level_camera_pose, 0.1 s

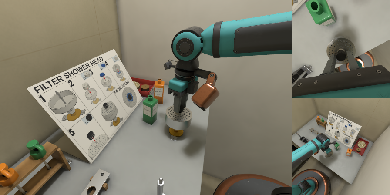R 122 324 424, 0 100 0, 69 0 72, 35. Camera 458, -1 56 83, 100 1 0
R530581356500600500569500572035

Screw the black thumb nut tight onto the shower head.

R530581356500600500569500572000
